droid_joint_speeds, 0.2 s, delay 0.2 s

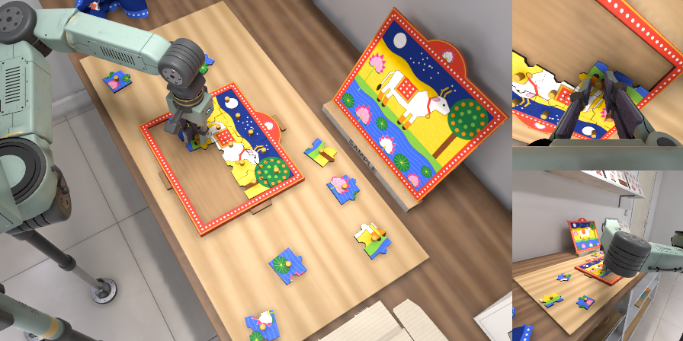R joints -77 99 76 130 75 95 92, 575 64 866, 0 0 -100, -54 84 0, 21. Torso joints 592. Base. Camera 406 -505 1764, 24 41 -88, 87 -50 0

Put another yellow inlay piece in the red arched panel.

[0.00, 0.04, -0.08, -0.03, -0.08, 0.04, 0.01, 0.58, 0.000, 0.000, 0.000, 0.00]
